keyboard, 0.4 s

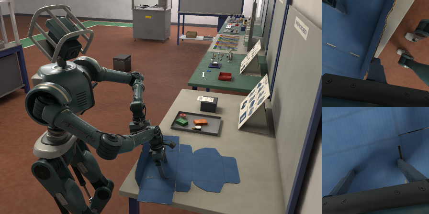R 27 886 1182, 27 96 -3, -13 0 -99, 109. L -87 841 1344, 14 98 -10, -99 14 -2, 0. Base. Camera 903, 1 42 91, 100 -1 0

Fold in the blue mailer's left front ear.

L> a20 f11 w25 k12 q8 l7
